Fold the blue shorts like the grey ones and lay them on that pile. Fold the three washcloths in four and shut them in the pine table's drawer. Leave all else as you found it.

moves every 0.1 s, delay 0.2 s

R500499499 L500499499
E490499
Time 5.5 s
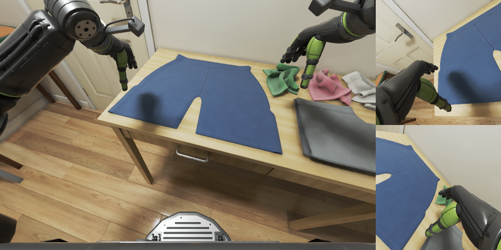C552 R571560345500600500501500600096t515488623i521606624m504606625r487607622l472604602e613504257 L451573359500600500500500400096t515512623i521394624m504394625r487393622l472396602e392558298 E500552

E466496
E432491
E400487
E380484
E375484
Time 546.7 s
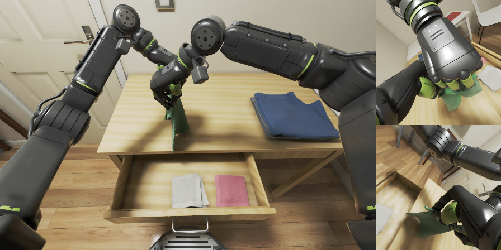C549 R483580339502600507400501503000t514534624i522546624m507547625r487547622l472549609e576541311 L487579358509599493400509504000t516465624i521450626m502452625r487453622l472451609e424570312 E500549

R498502465500498497500e503490497 L498502466499499497500
R498503464499498497500 L497503465499499497500
R497503465499499497500 L497504466500499497500
R497505468500499497500 L496504468500499497500
R497506472500499497500 L496506472499499497500
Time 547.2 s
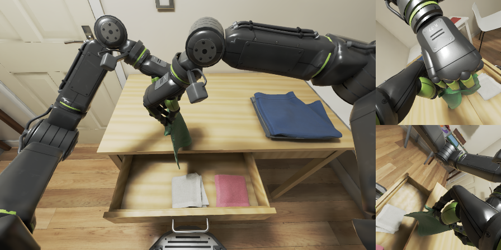C549 R483579322508599507400508501000t514534624i522546624m507547625r487547622l472549609e578536310 L486578340514599493401514501000t516465624i521450626m502452625r487453622l472451609e415580305 E500549

R498508477500499498500 L497507477499499497500t504462481
R498513480 L498512481
R498518481499500499500e495501502 L498517483500500499500
R497523483 L497523484
R497527485500500499500 L497528486
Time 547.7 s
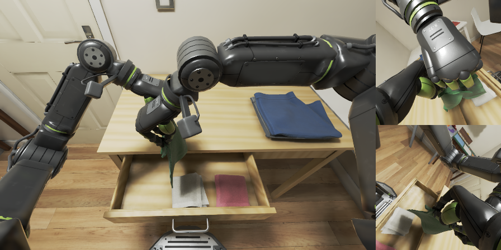C549 R482584308512599508401512500000t514534624i522546624m507547625r487547622l472549609e576535310 L485583327519598493402519499000t516465624i521450626m502452625r487453622l472451609e407588298 E500549

R497530488 L497530488
R498528491 L498528491500500499500
R499522494 L498522494
R499516496 L499516496
R500508497 L500508498
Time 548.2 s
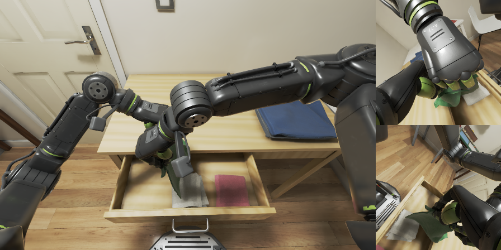C549 R480600301513599507401513500000t514534624i522546624m507547625r487547622l472549609e571541313 L483599320520598493402520499000t516465624i521450626m502452625r487453622l472451609e401599286 E500549

R501502498 L501502499
R501499499
L501499499
hold
hold
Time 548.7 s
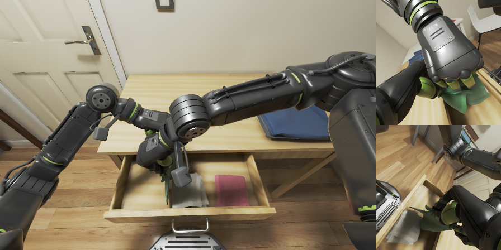C549 R479604301513599507401513500000t514534624i522546624m507547625r487547622l472549609e571542313 L482603319521598493402520499000t516465624i521450626m502452625r487453622l472451609e401600285 E500549

hold
hold
hold
hold
hold
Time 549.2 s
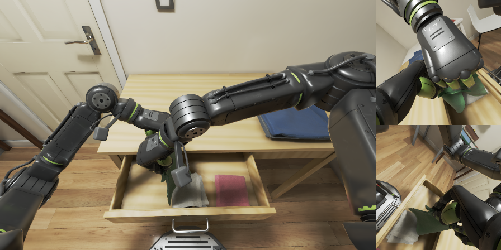C549 R479604301513599507401513500000t514534624i522546624m507547625r487547622l472549609e571542313 L482603319520598493402520499000t516465624i521450626m502452625r487453622l472451609e401600285 E500549

hold
hold
hold
hold
hold
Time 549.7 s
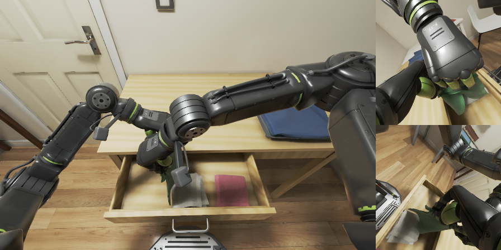C549 R479604301513599507401513500000t514534624i522546624m507547625r487547622l472549609e571542313 L482603319520598493402520499000t516465624i521450626m502452625r487453622l472451609e401600285 E500549

hold
hold
hold
hold
hold
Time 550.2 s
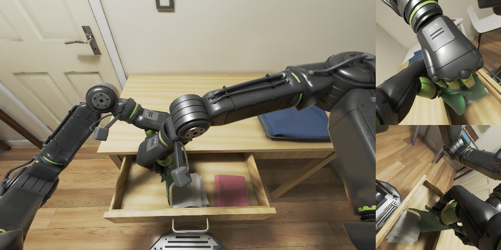C549 R479604301513599507401513500000t514534624i522546624m507547625r487547622l472549609e571542313 L482603319520598493402520499000t516465624i521450626m502452625r487453622l472451609e401600285 E500549

hold
hold
hold
hold
hold
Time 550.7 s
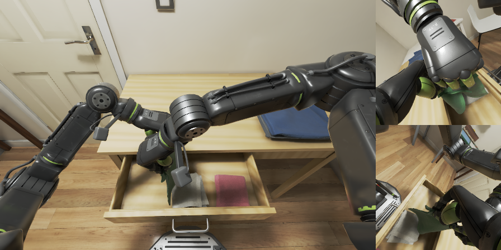C549 R479604301513599507401513500000t514534624i522546624m507547625r487547622l472549609e571542313 L482603319520598493402520499000t516465624i521450626m502452625r487453622l472451609e401600285 E500549

hold
hold
hold
hold
hold
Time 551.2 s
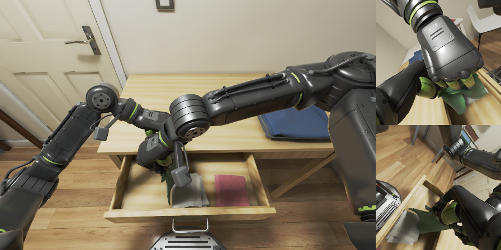C549 R479604301513599507401513500000t514534624i522546624m507547625r487547622l472549609e571542313 L482603319520598493402520499000t516465624i521450626m502452625r487453622l472451609e401600285 E500549

hold
hold
hold
hold
hold
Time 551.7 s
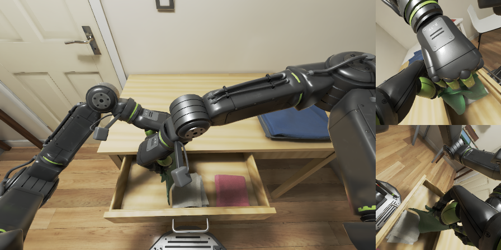C549 R479604301513599507401513500000t514534624i522546624m507547625r487547622l472549609e571542313 L482603319520598493402520499000t516465624i521450626m502452625r487453622l472451609e401600285 E500549

hold
hold
hold
hold
hold
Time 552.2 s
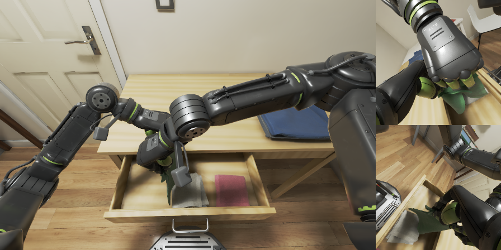C549 R479604301513599507401513500000t514534624i522546624m507547625r487547622l472549609e571542313 L482603319520598493402520499000t516465624i521450626m502452625r487453622l472451609e401600285 E500549

hold
hold
R501499499500500502500 L501499499500500502500
R502499499500500504500 L502499499500500504500
R503500500500500506500 L503500499500500507500
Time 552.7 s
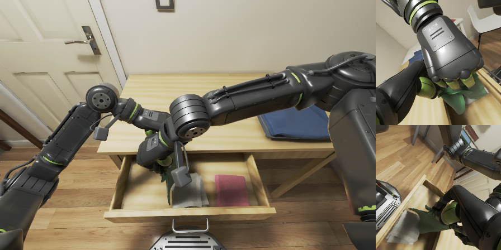C549 R479604301513599507401513500000t514534624i522546624m507547625r487547622l472549609e571542313 L482603319520598493402520499000t516465624i521450626m502452625r487453622l472451609e401600285 E500549

R503500500501500508500 L503501499500500509500
R504500499501500509500 L503500499500500509500
R503500499500500510500 L503500499500501509500
R503500499500500510500e518511494 L503501499500501509500
R503500499500500509500 L503501499500500509500
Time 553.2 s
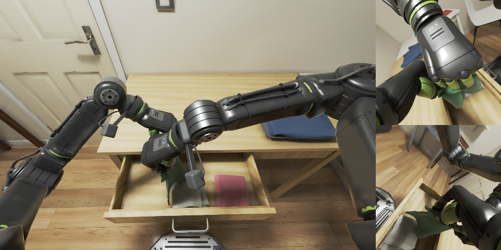C549 R480604301499600508400499500000t514534624i522546624m507547625r487547622l472549609e578547311 L483604319506600493400506499000t516465624i521450626m502452625r487453622l472451609e403597289 E500549

R503500499500500509500 L502501499500500510500
R503500500500500509500 L503500499500500510500
R503500499500499509500 L503500500500500508500
R502500499500500508500 L502500500500500507500
R501499499500500506500 L501500499500500506500
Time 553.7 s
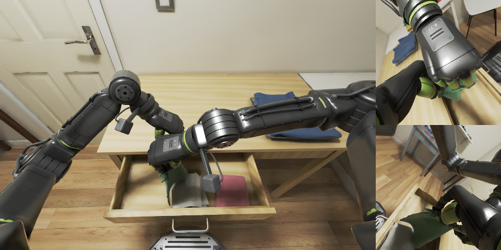C549 R480605301480598507402480499000t514534624i522546624m507548625r487547622l472549609e589555307 L483605320487599492401487500000t516465624i521450626m502452625r487453622l472451609e409592297 E500549

R501499499500500504500 L501500499500500504500
L500500499500500502500
L500499499
hold
hold
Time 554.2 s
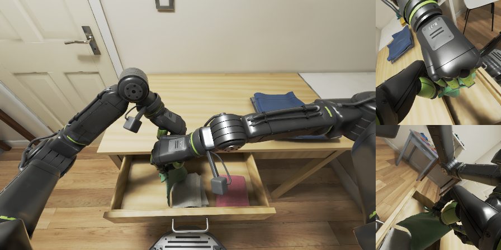C549 R481605301474596508403474499000t514534624i522546624m507548625r487547622l472549609e592558305 L483605320481598492402481500000t516465624i521450626m502453625r487453622l472451609e410590299 E500549

hold
hold
hold
hold
R500504501 L500503501
